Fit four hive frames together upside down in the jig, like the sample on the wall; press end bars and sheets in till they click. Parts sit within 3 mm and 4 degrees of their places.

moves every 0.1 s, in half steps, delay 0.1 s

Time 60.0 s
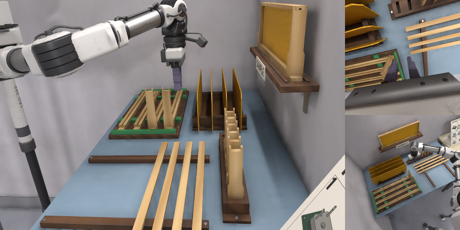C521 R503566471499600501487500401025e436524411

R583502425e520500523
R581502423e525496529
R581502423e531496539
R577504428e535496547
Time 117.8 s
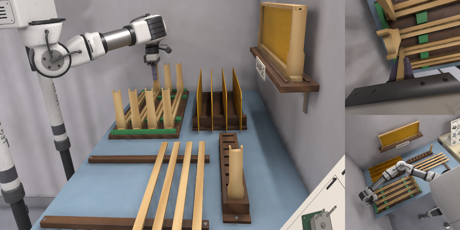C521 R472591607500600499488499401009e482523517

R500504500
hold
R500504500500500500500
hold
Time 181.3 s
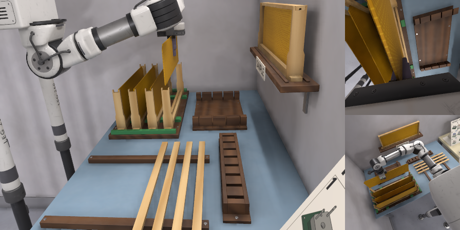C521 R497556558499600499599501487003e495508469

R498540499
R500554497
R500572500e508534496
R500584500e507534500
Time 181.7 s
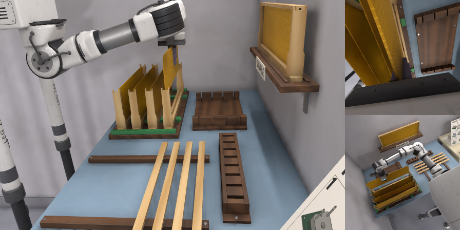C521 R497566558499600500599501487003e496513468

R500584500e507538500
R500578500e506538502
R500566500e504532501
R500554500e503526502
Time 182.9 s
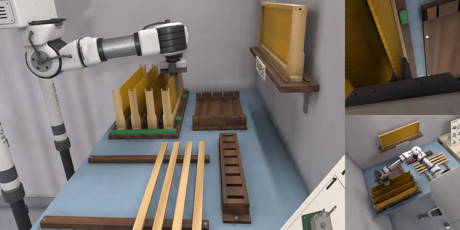C521 R497593558499600499599501487003e498527469

hold
R500516500
R500506500500500500518
R500504500
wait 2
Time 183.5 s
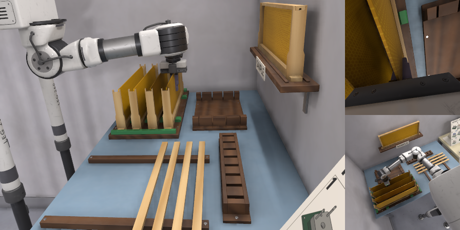C521 R497593558499600499599501487003e498527468

hold
hold
R500496500500500500511
R500476500e498480499
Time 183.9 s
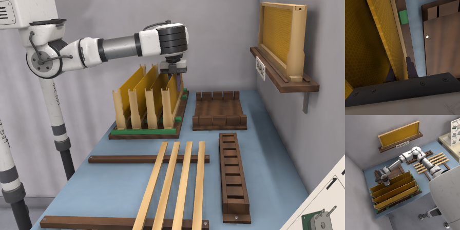C521 R497593558499600499599501487021e498527468

R500450500e497468498
R500430500e496464499
R501420498e495464496
R500418490e494462491
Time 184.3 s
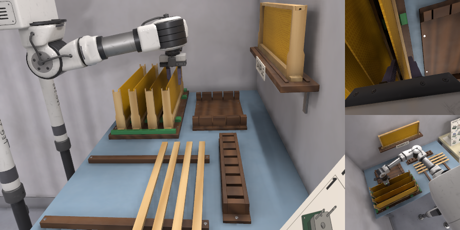C521 R497584558499600499599501487032e498522468

R497424478e493460480
R492450444e493472447
R489478412e491488413
R488496398e486498399
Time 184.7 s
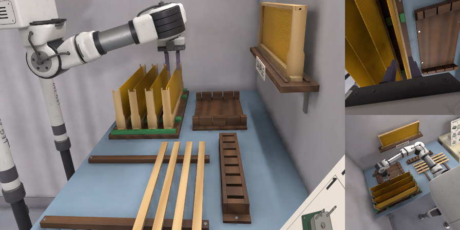C521 R496568552499600499599501487032e496514462

R487500395e480504397
R487502395e473504397
R487502395e466504396
R487502395e459506398
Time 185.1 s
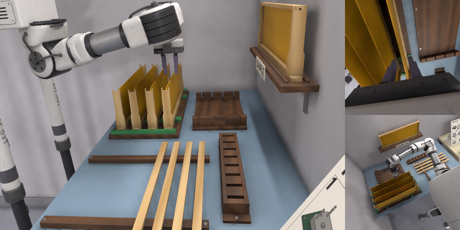C521 R494568529500600500599500487032e492514439

R487502395e452510398
R486502396500500503500e444512402
R486502396e436514403
R487502395e429516411
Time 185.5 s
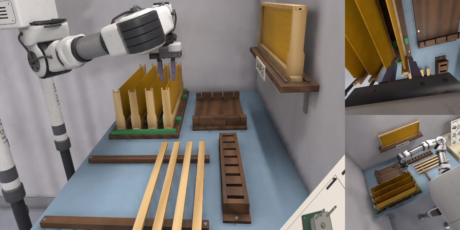C521 R491568506499600500599501487032e481516416

R487506395e423520413
R488518398e418528420
R490530402e413534423
R488538403e410536434
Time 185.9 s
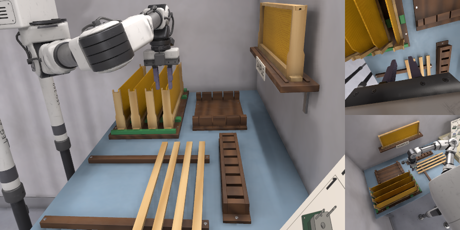C521 R488570483499600500599501487032e464521396

R488540403
R488542403
R488544403
R488544403e397530464
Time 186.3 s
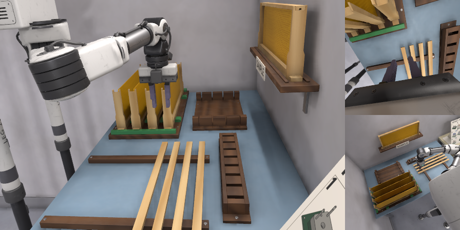C521 R486579462499600501599501487032e443530383

R489542406
R489542406498500499500
R488542403
R488542403e409520494
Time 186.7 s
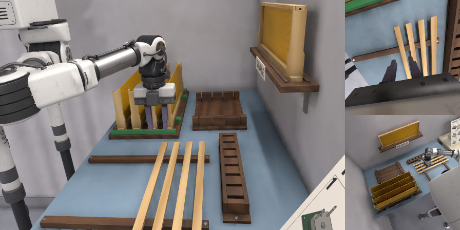C521 R484588441499600501599501487032e420537377

R488542403e422514501
R489542406e428512503
R489542412
R492540434
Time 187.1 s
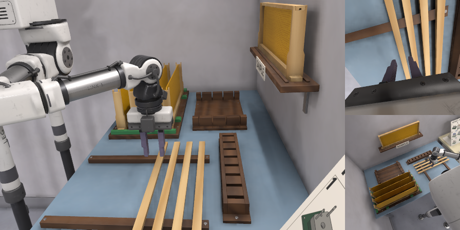C521 R481598420499600501599501487032e402541376

R495536461
R498522483
R499508494
hold
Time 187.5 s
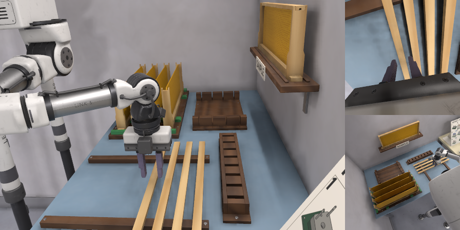C521 R480605410499600501599501487032e396545377

hold
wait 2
R502498501
hold
hold
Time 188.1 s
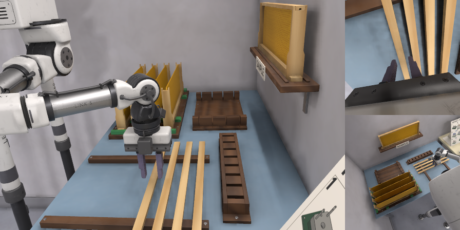C521 R480605410499600501599501487032e396545377

hold
R497510500
R496522499
R497530500
R500532500
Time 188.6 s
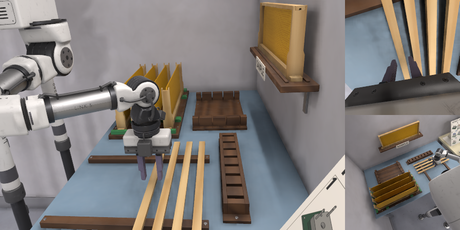C521 R480607410499600501599501487032e395546378

R500524500
R500512500
hold
hold
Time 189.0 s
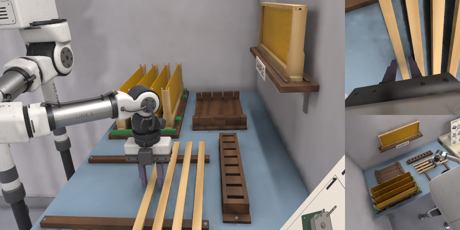C521 R480612410499600501599501487032e395548378

R500500500500500500468
hold
hold
hold
hold
